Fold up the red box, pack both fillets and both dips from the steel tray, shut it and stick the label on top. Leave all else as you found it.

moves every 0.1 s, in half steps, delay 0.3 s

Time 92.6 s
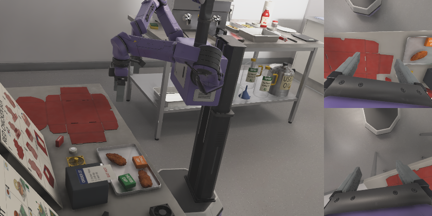C526 R480653670500600500522500402094e498576749 L470647572500600500522500402094e549588544

hold
R500496500 L500496500
R500486500e500486500 L500486500e500486500
R500472500e500472500 L500472500e500472500
R500456500e500456500 L500456500e500456500
R502444501e502450501 L502444501e502448501
R500438500e504446500 L500438500e501444503
R500442500e503448499 L500442500e501446503
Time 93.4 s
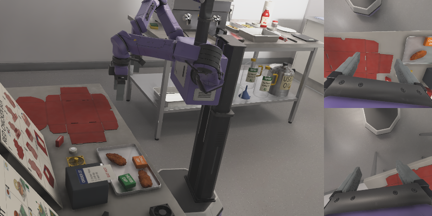C526 R479650670500600500522500402094e498572749 L470644572500600500522500402094e549584544

R500448500e501450498 L500448500e500450500
R500452500e500450500 L500450500e500452500
R500450500e500450500 L500450500e500450500
R500450500e500450500 L500450500e500450500
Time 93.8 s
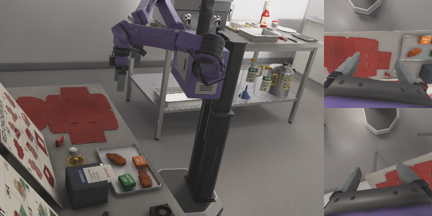C526 R480641670500600500522500402094e499565750 L470635572500600500522500402094e549577545

R500450500e500450500 L502452501e500450500
R500450500e500450500 L502450501e500450500
R500452500e500450500 L500450500e500450500
R500450500e500450500 L500450500e500450500
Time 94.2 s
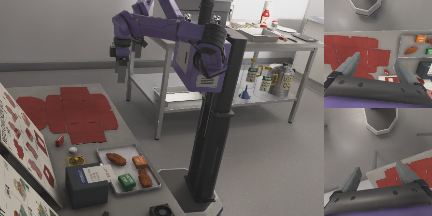C526 R480631670500600500522500402094e499554750 L470625572500600500522500402094e549566545

R500452500e500450500 L500452500e498452499
R502456501e497452501 L500456500e499452497
R502468501e494456499 L500466500e498458496
R500482500
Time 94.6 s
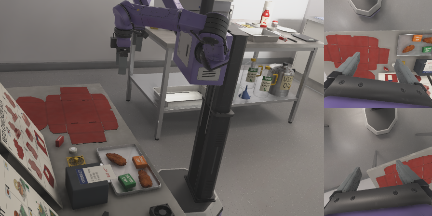C526 R480622670500600500522500402094e499545749 L470616572500600500522500402094e550557545

hold
L500500500
R500498500
hold
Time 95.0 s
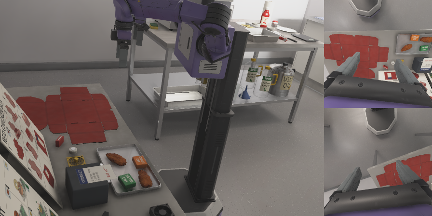C526 R480617670500600500522500402094e498539749 L470611572500600500522500402094e549552544

hold
L500498500
B507500506
B522500518
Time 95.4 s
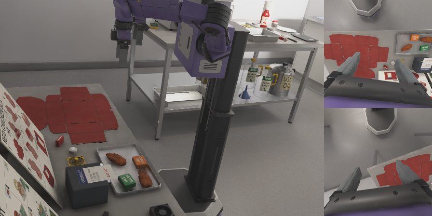C526 R480616670500600500522500402094e498540749 L470611572500600500522500402094e549552544

B538501533
L490506494 B547502541
B547502541
B539501532
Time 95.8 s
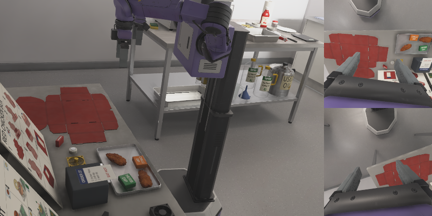C526 R478616669499600500524500403094e493540747 L470610570499600500524500403094e548552543

B522500518
L512490510
hold
hold
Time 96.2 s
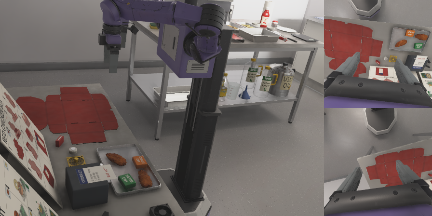C526 R457617651501600501535500406094e465540732 L460612552501600501535500406094e544552536

hold
hold
hold
hold
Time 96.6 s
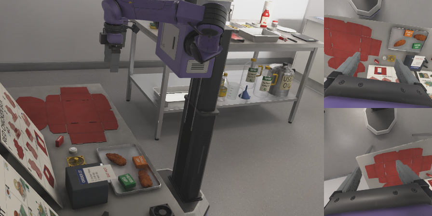C526 R459616653500600500535500406094e466540732 L463610554500600500535500406094e544552536

hold
hold
hold
L497502497
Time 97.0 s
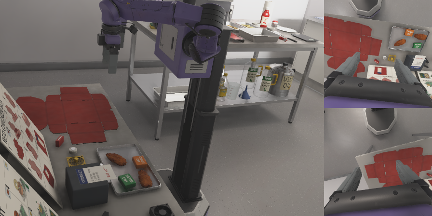C526 R458616651500600500535500406094e466540732 L462611553500600500535500406094e544552536

hold
E490502
E472507
E456511
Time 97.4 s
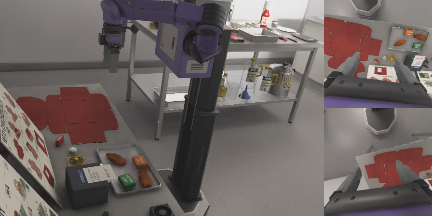C526 R458616652500600500535500406094e466540732 L462611553500600500535500406094e544552536

E457511
hold
hold
hold
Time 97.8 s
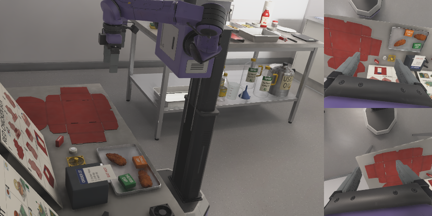C526 R458616652500600500535500406094e466540732 L462610553500600500535500406094e544552536

hold
hold
hold
hold
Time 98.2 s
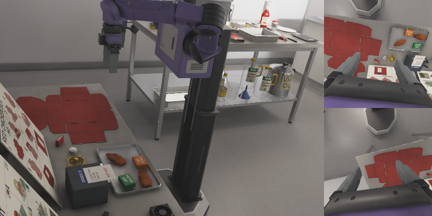C526 R458616652500600500535500406094e466540732 L462610553500600500535500406094e544552536

R471526477495476502500 L467532498500500500460
R444554457488452505500 L435564493500500500460
R420576439485434506500e422566468 L407592490500500500460
R410580436484430507500e424576469 L397598488500502500460
R410580436483430509500e428582469 L400596490500502500460
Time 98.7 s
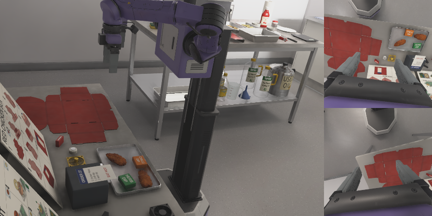C526 R456618650499600498542499409094e462542730 L460613553500600500535500406065e539552537

R416578437482430508500e436584471 L406594491499502502478
R420576437482430508500e441588470 L411594491
R419576436482430508500e449592469 L411598491
R414578436482432508500e456594464 L415606492
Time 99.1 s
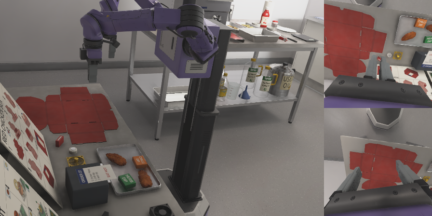C526 R442631640499600490572494431094e451552726 L444628551501600500535500406013e525556539

R413580435482432508500e462596461 L423612491501500503500
R414580436482432508500e469598453 L440618492
R419578436481430510500e476600445 L457622492
R420578437482432511500e485600437 L472618493
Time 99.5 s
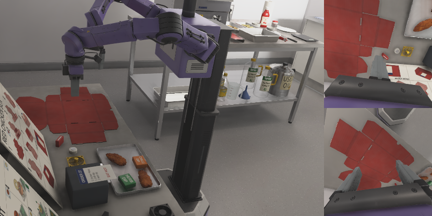C526 R428644629501598480594492468094e442568719 L429645550501600500534500406000e508566544

R425582437483434509500 L481606496
R443592443487450507500 L488586498
R465600448491468504500 L492568498
R488596459 L497540498
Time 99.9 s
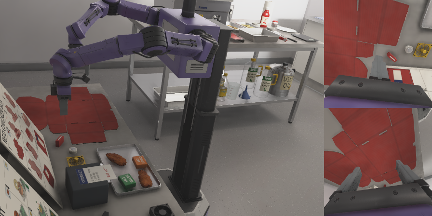C526 R412660616508595471599496515094e437590706 L420668548501600500534500406000e497584550

R502584467 L500518500
R506566476498500503500
R505552482e513536477
R503538490
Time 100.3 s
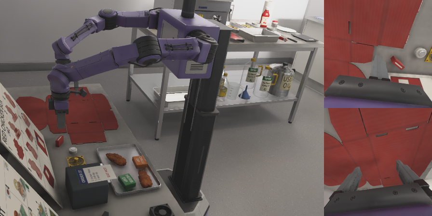C526 R406675608513594469594498534094e438600696 L418679548501600500534500406000e494589552

R502528492
R501522494
R503524495
hold
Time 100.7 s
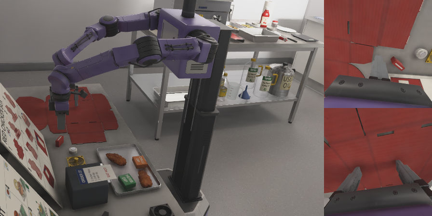C526 R407685604512594468594500534094e441607690 L418679548500600500534500406000e494589552

hold
hold
hold
hold
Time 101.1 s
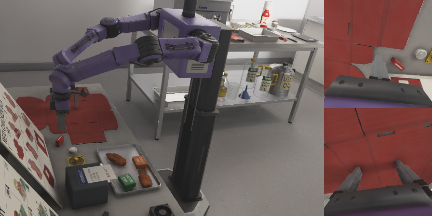C526 R407686604512594468594500534093e441608689 L419679548500600500534500406000e494589552

L494504494
R503524495 L492506493
hold
hold
hold
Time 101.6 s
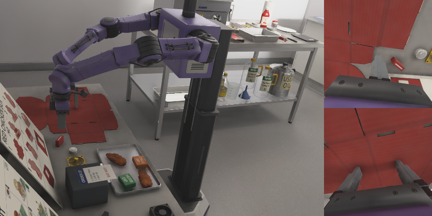C526 R407686604511594468594500534093e441608689 L418679548500600500534500406000e494590552

hold
Le509514489
Le512526482
Re504510497 Le516536479
L497504496e514534483
Le516538484
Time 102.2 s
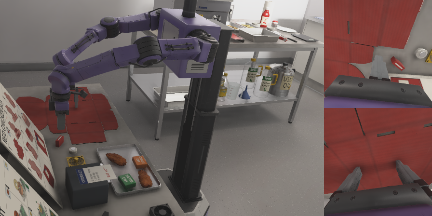C526 R407686604511594468594500534093e441608689 L418679548500600500534500406000e495592551

Le514538487
Le512536491
hold
hold
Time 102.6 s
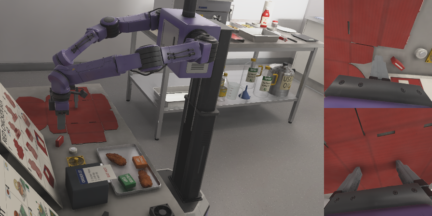C526 R407686604511594468594500534093e441607689 L418679548500600500534500406000e498599548

hold
hold
L495530497
L494552499
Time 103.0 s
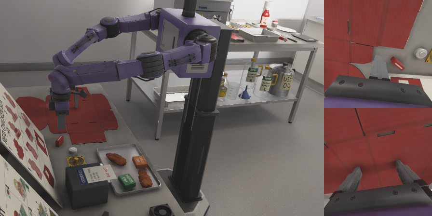C526 R407686604511594468594500534093e441607689 L418679548500600500534500406000e498601547

L496560500
L494542503
L493522505
L492510507
L492506510
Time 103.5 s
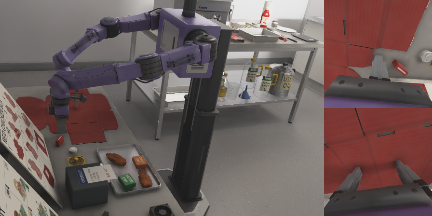C526 R407686604511594468594500534093e441607689 L418686548500600500534500406000e497605550

L493506508
hold
L494504503
L494500503
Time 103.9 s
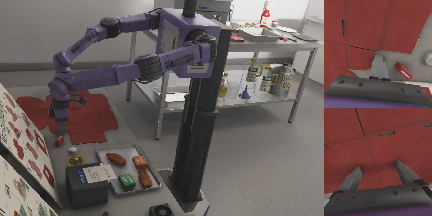C526 R407686604511594469594500534093e441607689 L417688549500600500534500406000e496605551

L493494505
L493484508e504498493
L491474511
R503524495 L490468517
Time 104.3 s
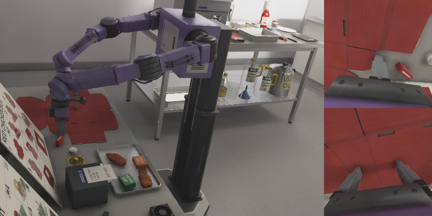C526 R407686604511594469594500534093e441607689 L417687549500600499534499406000e496605551

L486468524504500500500
L485470531518500505500
L482472536533500511500
L481478542544502515500
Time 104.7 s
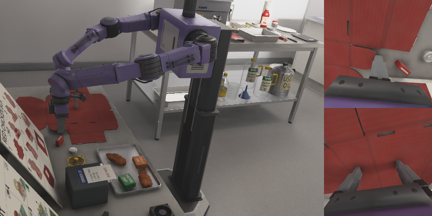C526 R407686604511594469594500534093e441607689 L417682550500600499535499406000e497603550

L479488546546502516500
R503524495 L477496549542502515500
L477494542535500511500
L480490539523500508500
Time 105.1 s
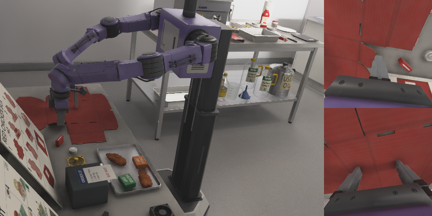C526 R407686604511594469594500534093e441607689 L416676555494599516534517407000e500603546

L481492542510500506500
L478500547492498510500e501498498
L478506552479498513500
L479514550469498515500
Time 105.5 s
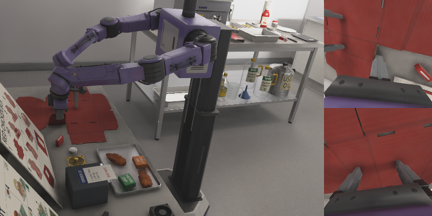C526 R407686604511594468594500534093e441607689 L412675563487593534531536412000e500605546

L479522546465498513500
L481532542465496506500
L482542536466494499500
L484550528469494494500
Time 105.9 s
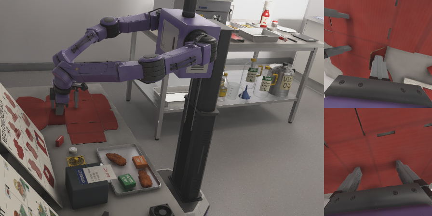C526 R407686604511594468594500534093e441608689 L409675572480596522530527408000e499602546

L488552518473494492500e467516555
R503524495 L493544508481496494500
L496532503489498496500
L498526499
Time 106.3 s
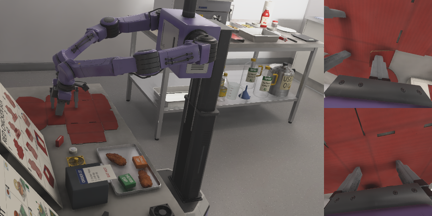C526 R407686604511594468594500534093e441608689 L407681578479598503532510406000e494601553

hold
hold
hold
hold
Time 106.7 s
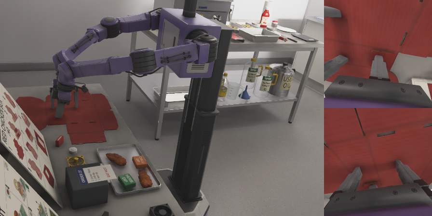C526 R407686604511594468594500534093e441608689 L406684579481598493534500406000e491602558

L497520496
L501490489504502500500
L506456473507502499500
L513436452512502491500
L519436433514500478500
L523464426510500469500e505498496
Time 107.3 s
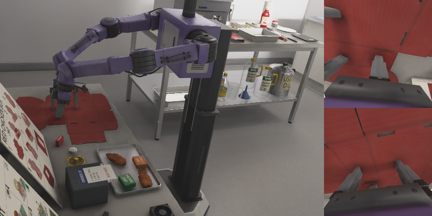C526 R407686604512594468594500534093e441608689 L407684579482598494534501406000e491602558

L527482430503500470500
L556492465498500478500
L588490499500502488500
L605490533500518496500e565468424
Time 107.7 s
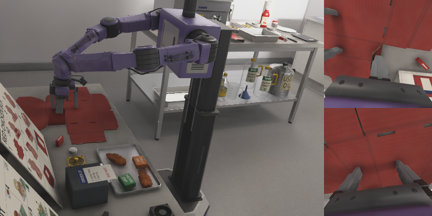C526 R407686604511594468594500534093e441607689 L411673567495600501534502406000e494598553

L601494549502536497500e559480439
L584496563504558497500e544494458
L575500567505574496500e532500472
L568502570505582496500e521504482
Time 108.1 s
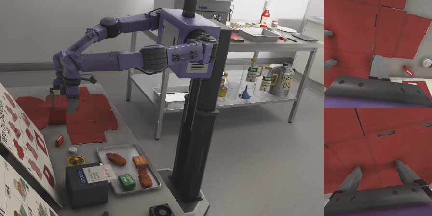C526 R407686604511594468594500534093e441607689 L428671570499600500525500403000e503593542

L567502569503586495500e517504486
L563502572504584497500e508504493
L563502572504584497500e507510495
L563502572504584497500e504512497
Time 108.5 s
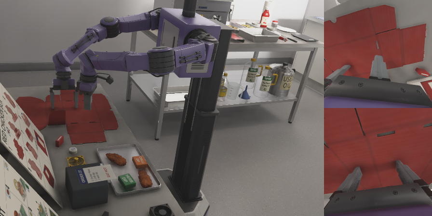C526 R407686604511594468594500534093e441607689 L441671583501600501479501402000e508593538

L564500570505586496500
L561502571504584497500
L562508569504582497500e487510511
L559522567502568497500e483518514
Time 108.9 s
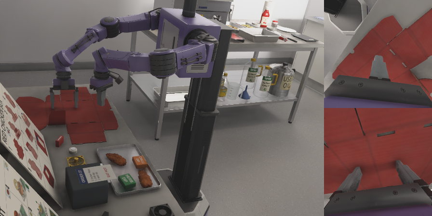C526 R407686604511594468594500534093e441607689 L453670596502600502433503426000e509595537

L553536557502550497500e485530515
L532548536501526498500
L515554518
L501542503
